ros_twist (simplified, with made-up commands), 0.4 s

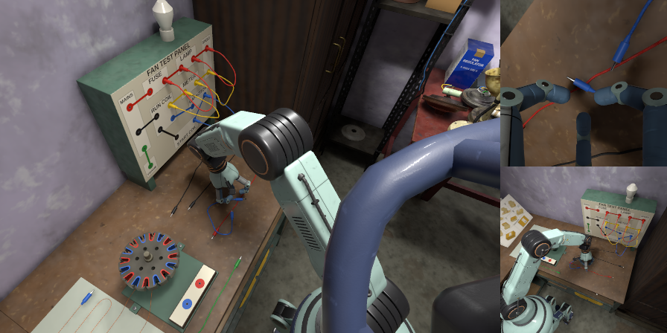R 403 -239 40, -33 -13 -93, 86 36 -36, 31, tips 0 -25 133, 19 11 133, -19 11 133. Base. Camera 141 236 852, 26 -58 -77, -88 -46 5

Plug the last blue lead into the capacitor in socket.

twist: {linear: {x: -0.003, y: -0.001, z: -0.005}, angular: {x: 0.00, y: 0.00, z: 0.00}}
gripper: {position: 0.019}
thumb: {thumb_x: 0.000, thumb_y: 0.007, thumb_z: -0.007}
index: {index_x: -0.017, index_y: -0.010, index_z: -0.008}
middle: {middle_x: 0.017, middle_y: -0.009, middle_z: -0.009}
cmd_vel: {linear: {x: 0.000, y: 0.000}, angular: {z: 0.000}}
